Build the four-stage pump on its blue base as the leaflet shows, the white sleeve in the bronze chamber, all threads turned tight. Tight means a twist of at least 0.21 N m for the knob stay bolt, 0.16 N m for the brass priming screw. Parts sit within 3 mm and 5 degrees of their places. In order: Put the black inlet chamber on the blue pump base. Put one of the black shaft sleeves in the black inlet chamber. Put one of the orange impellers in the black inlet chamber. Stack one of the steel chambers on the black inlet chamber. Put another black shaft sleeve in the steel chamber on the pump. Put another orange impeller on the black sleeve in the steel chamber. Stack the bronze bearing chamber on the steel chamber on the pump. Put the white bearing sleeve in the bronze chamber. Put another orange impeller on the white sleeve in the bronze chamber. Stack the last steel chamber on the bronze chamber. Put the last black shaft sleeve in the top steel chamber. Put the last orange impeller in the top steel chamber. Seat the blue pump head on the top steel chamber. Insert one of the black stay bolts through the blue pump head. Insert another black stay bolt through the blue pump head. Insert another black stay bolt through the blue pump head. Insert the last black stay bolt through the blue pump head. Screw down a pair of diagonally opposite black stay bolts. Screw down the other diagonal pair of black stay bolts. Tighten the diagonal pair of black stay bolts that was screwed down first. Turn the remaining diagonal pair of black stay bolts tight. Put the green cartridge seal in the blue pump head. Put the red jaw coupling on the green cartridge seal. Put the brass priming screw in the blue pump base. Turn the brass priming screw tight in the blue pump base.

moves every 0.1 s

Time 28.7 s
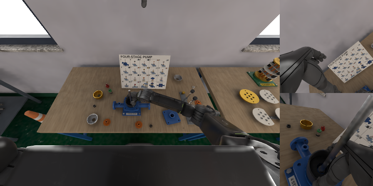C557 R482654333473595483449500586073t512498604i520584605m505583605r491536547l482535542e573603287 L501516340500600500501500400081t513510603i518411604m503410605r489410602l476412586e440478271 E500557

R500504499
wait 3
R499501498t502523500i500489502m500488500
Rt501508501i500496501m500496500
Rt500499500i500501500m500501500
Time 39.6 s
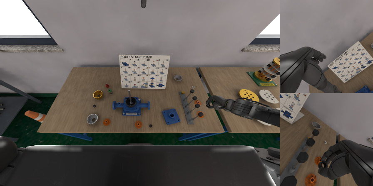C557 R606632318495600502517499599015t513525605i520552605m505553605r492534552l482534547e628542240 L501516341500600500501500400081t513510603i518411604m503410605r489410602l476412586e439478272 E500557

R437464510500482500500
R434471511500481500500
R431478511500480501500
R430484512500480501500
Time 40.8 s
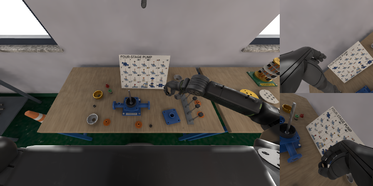C557 R538617329495600497451500587015t513525605i520552605m505553605r492534552l482534547e618574269 L501516340500600500501500400081t513510603i518411604m503410605r489410602l476412586e439478272 E500557

R428491511501480500500
R429491511501480501500
R429491512500480500500
R429491512500480500500e447509547
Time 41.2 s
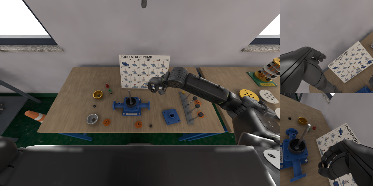C557 R515615333496600496432500573015t513525605i520552605m505553605r492534552l482534547e602583285 L501516340500600500501500400081t513510603i518411604m503410605r489410602l476412586e439478271 E500557

R429491512500480500500e445504545
R431492511501480501500e445500539
R435492510501482501500e447498534
R446493508501485501500
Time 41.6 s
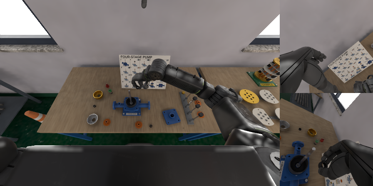C557 R492612337497600495417500556015t513525605i520552605m505553605r492534552l482534547e584583299 L501516340500600500501500400081t513510603i518411604m503410605r489410602l476412586e440478271 E500557

R458495506501488501500
R475497503
R488498501
hold
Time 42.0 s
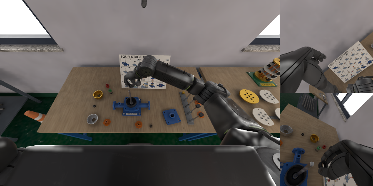C557 R484611338497600495413500549015t513525605i520552605m505553605r492534552l482534547e575582304 L501516340500600500501500400081t513510603i518411604m503410605r489410602l476412586e440478271 E500557

hold
hold
hold
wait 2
R501500499
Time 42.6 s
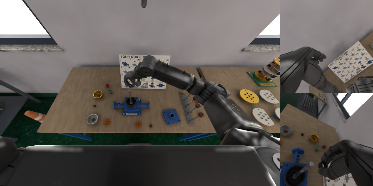C557 R484611338497600496413499549015t513525605i520552605m505553605r492534552l482534547e574583304 L501516340500600500501500400081t513510603i518411604m503410605r489410602l476412586e440478271 E500557

hold
hold
hold
hold
R496501492t500509498i500497500m500496499r500501499
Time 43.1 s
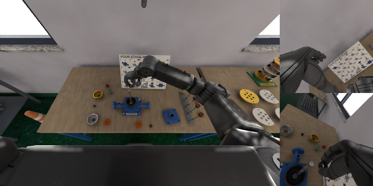C557 R484611338497600496413499549015t513525605i520552605m505553605r492534552l482534547e575583304 L501516340500600500501500400081t513510603i518411604m503410605r489410602l476412586e440478271 E500557

R493503485t501513496i499495499m500494498r500500498l500500498
R492505482
R494506485i499494498m499492497r500500498
R496507491r500500498l501501498
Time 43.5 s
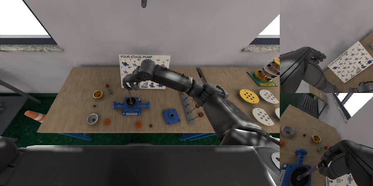C557 R482613334497600496413499549013t513527604i520552605m505553605r492534550l482534545e574584303 L501516340500600500501500400081t513510603i518411604m503410605r489410602l476412586e440478271 E500557

R498508496r500501498
R500508498
R500507499
Rm501494497r500501498l500501499
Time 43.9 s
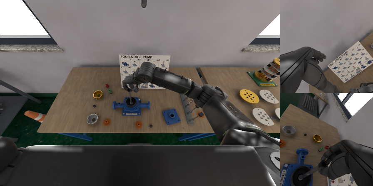C557 R482616333497600496413499549013t513526604i520552605m504552605r492535548l482535544e574586302 L501516340500600500501500400081t513510603i518411604m503410605r489410602l476412586e440478271 E500557

hold
hold
hold
R500507499498500501500
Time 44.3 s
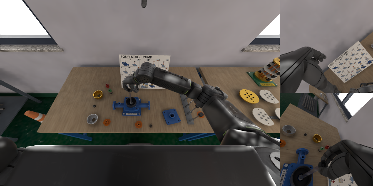C557 R482616333497600496413499549013t513526604i520551605m506552605r492536547l482535543e574586302 L501516340500600500501500400081t513510603i518411604m503410605r489410602l476412586e440478271 E500557

R500515500496500502500
R501522500492500504500
R501525501488500507500
R501527502485500509500
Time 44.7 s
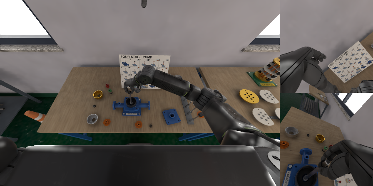C557 R482623333492599485413500549013t513526604i520551605m506552605r492536547l482535543e574589300 L501516340500600500501500400081t513510603i518411604m503410605r489410602l476412586e440478271 E500557

R501530502484500509500
R501535501489500507500
R500540500
R500545499498500501500
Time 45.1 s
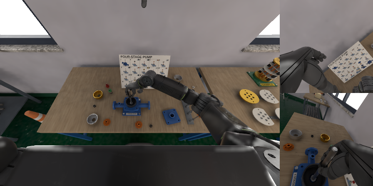C557 R482635334485595473413500549013t513526604i520551605m506552604r492536547l482535543e573594297 L501516340500600500501500400081t513510603i518411604m503410605r489410602l476412586e440478271 E500557

R500547499
R500547498
R500544498
R500536498
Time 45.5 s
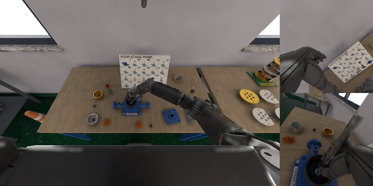C557 R482650334485595472413500549013t513526604i520551605m506552604r492536547l482535543e570599293 L501516340500600500501500400081t513510603i518411604m503410605r489410602l476412586e440478271 E500557

R500527499
R500519498
R500513499
hold
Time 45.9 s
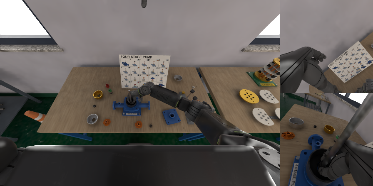C557 R482657334485595473413499549013t513526604i520551605m506552605r492536547l482535543e568601292 L501516340500600500501500400081t513510603i518411604m503410605r489410602l476412586e440478271 E500557

R500504499
hold
hold
Rt500506498i499497499m499497499
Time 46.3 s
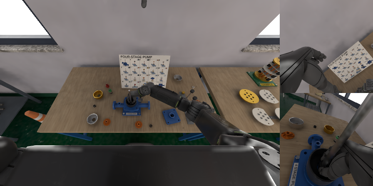C557 R482657334484595474413499549013t513526604i520551605m506552605r492536547l482535543e568602292 L501516340500600500501500400081t513510603i518411604m503410605r489410602l476412586e440478272 E500557

R499502499t500501500i500500501m499500500
R499501499t500499500i500501500m500501500
R500498499t500499500i500502500m500502500
R500489500t500498500i500502499m500503500
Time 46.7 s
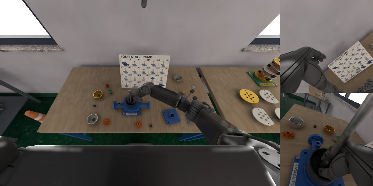C557 R482657334484595474413499549016t513524604i520554605m506553605r492536547l482535543e568602292 L501516340500600500501500400081t513510603i518411604m503410605r489410602l476412586e440478272 E500557

R500477500t500497500i500503500m500504500e506490508
R501465503i500503500m500504500e509485511
R503458505i500503500r500500501l500499501
R505459507r500497503l500500503
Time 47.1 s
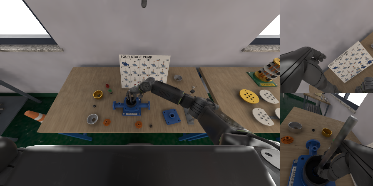C557 R483646335485595473413500549023t513521604i520557605m506557605r492536547l482535543e571598294 L501516340500600500501500400081t513510603i518411604m503410605r489410602l476412586e440478271 E500557

R505464507r500498505l500499503
R504476505m499501500r500499503l500498505
Rr500500502
Rr500500502l500500502
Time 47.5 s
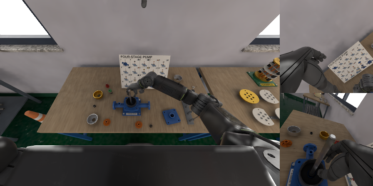C557 R484638337485595473413500549024t513521604i520557605m505558605r492534552l482533548e573594296 L501516340500600500501500400081t513510603i518411604m503410605r489410602l476412586e440478271 E500557

Rl500500501
Rr500500502l500500501
Rr500500502
Rt500499500i499502500
Rt500492501i499510502m500492495
Rt500481502i497521502m499484483
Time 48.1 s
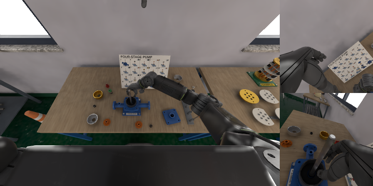C557 R484638337485595473413500549028t512517605i520563606m505554602r492533554l482533549e573594296 L501516340500600500501500400081t513510603i518411604m503410605r489410602l476412586e440478271 E500557

Rt500473500i494527499m500479467r500500501
Rt500476498i494522497m501487465l501500501
Rt500485497m501495478
Rm500499491
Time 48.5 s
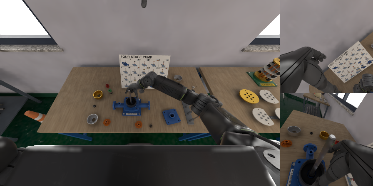C557 R484638337485595473413500549058t512491604i514587605m505537566r492533555l482533550e573594296 L501516340500600500501500400081t513510603i518411604m503410605r489410602l476412586e440478271 E500557

Ri499502499m500500496
hold
R506498499500502500500t500506501i499494501
R519496500500506501500t500511501i499489501m500500499
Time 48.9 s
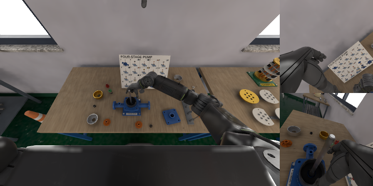C557 R485638337485595473413500550054t512493604i513583606m505537563r492533555l482533550e573594296 L501516340500600500501500400081t513510603i518411604m503410605r489410602l476412586e440478271 E500557

R535493500500511502500t500512501i500489500
R551491499499515502500t500512500i500493499
R562489499499518503500t500511500i500493499
R569489498499520503500t500512500i500490500
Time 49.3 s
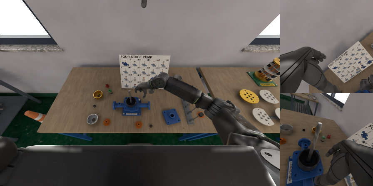C557 R501635337477594476423498564034t512507605i512571605m505537563r492533555l482533550e586594290 L501516340500600500501500400081t513510603i518411604m503410605r489410602l476412586e440478271 E500557

R571488499499521503500t500512500i500488500
R572488499499522503500t500502500i500496500
R571487499499522503500t500504499i500495499m500500499r500500499l500500499
R571488498499522503500t500499500i500497500m500500499r500501500l500499500e546472461
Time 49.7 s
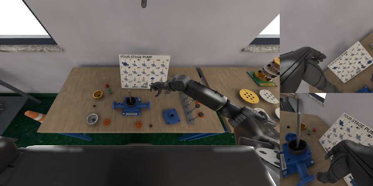C557 R525631338469593482442496581022t512514604i513563605m505537562r492533555l482533550e604589277 L501516340500600500501500400081t513510603i518411604m503410605r489410602l476412586e439478271 E500557

R571488498498521503500t500503500m501500500
R571488499499521503500t500501500i500501500m500500501r500500501
R571488499499521503500t500505499i500495499m499500500r499500500l500501500
R570487499499522503500t500502500i500499500m499500500l500501500
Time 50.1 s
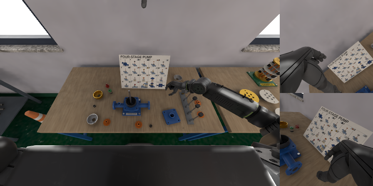C557 R548628338461592490464495593018t513517604i513560605m505537562r492534556l482533550e618578264 L501516340500600500501500400081t513510603i518411604m503410605r489410602l476412586e439478271 E500557

R570487498499522503500t500502500i500497500
R570487498499522502500t501506499i501494499m500500499r500500499l500500499
R570490498499521502500t500501500i500501500m500500501r501500500l500499500
R570493499499521502500
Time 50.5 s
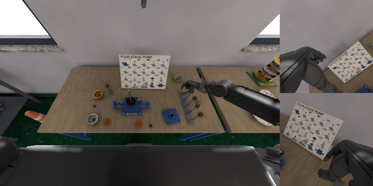C557 R572624339457590499488496599013t513521604i513557605m505536562r492534555l482533550e625564254 L501516340500600500501500400081t513510603i518411604m503410605r489410602l476412586e439478272 E500557

R570499499499521503500i499504501m500500501
R569508499499521503500
R566519498499521503500l500501500
R562530498499520502500
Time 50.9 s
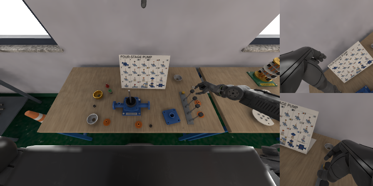C557 R595627340454588508512497599016t513519604i513560606m505536563r492534555l482533550e628555248 L501516340500600500501500400081t513510603i518411604m503410605r489410602l476412586e439478272 E500557

R557539498500518502500
R552547498500516501500
R549552498500515501500
R547555498499515501500
